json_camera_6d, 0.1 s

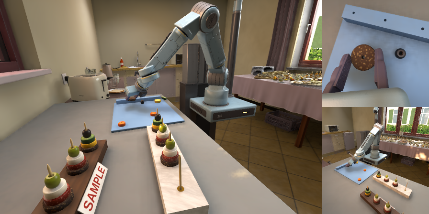R -141 -58 829, -46 48 74, 75 -24 62, 43. Camera 269, -4 -95 -32
{"arm": {"position": [-0.141, -0.058, 0.829], "rotation": [-0.478, -0.842, 0.251, 0.748, -0.240, 0.619], "gripper": 0.043}}

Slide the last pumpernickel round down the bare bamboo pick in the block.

{"arm": {"position": [-0.124, -0.087, 0.790], "rotation": [-0.504, -0.833, 0.228, 0.712, -0.250, 0.656], "gripper": 0.043}}
